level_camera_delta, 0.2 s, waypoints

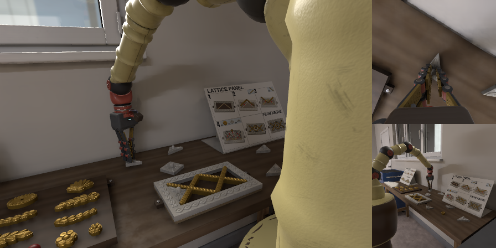R -238 322 723, 0 100 0, 55 0 84, 10. Base. Camera 1160, -1 27 96, 100 5 0

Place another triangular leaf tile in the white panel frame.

R529464488500501500490 B500500500
